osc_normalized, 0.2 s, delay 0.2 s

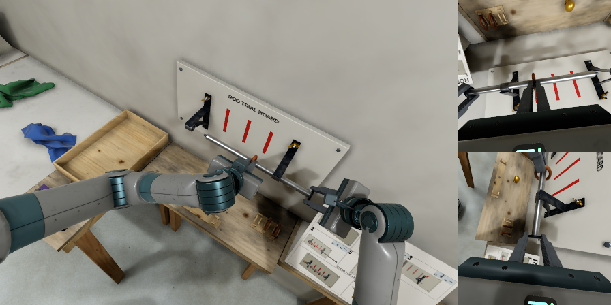R 706 -187 319, 43 45 -78, 87 4 50, 33. L 673 11 334, 82 5 -58, -5 100 1, 8. Base. Camera 231 -115 951, 56 25 -79, 56 -82 14

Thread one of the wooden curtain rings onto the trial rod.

[0.000, 0.000, 0.000, 0.000, 0.000, 0.000, 0.64, 0.003, -0.035, -0.016, 0.000, 0.000, 0.000, 1.00, 0.000, 0.000, 0.000]
